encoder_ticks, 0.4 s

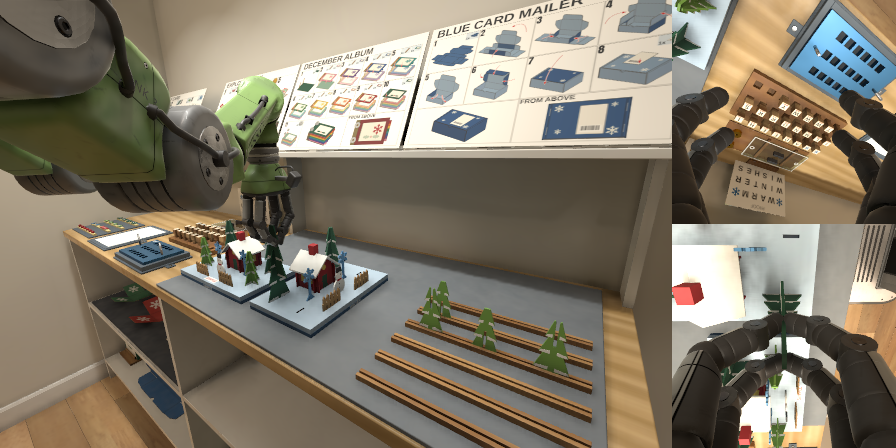R joints -34 -14 60 64 123 145 -25, 414 33 157, -2 1 -100, -100 -2 2, 0, tips 19 -6 145, 18 6 146, -18 4 146, -18 -5 145. L joints 39 -10 53 86 69 -158 -29, 412 466 235, 16 13 -98, -53 85 2, 85, tips 18 50 147, 18 -51 146, -18 -51 146, -18 51 146. Torso joints 799. Base. Camera 36 -446 348, 75 61 -27, 62 -78 -5
1662,1894,2736,2777,3449,3702,1764,0,19,-6,145,18,6,146,-18,4,146,-18,-5,145,2492,1932,2648,3026,2828,256,1720,85,18,50,147,18,-51,146,-18,-51,146,-18,51,146,799,0,0,2048

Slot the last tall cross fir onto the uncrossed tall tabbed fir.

1662,1919,2644,2804,3513,3617,1827,0,19,24,125,18,-36,112,-18,-36,111,-18,35,113,2492,1932,2648,3026,2828,256,1720,85,18,50,147,18,-51,146,-18,-51,146,-18,51,146,799,0,0,2048
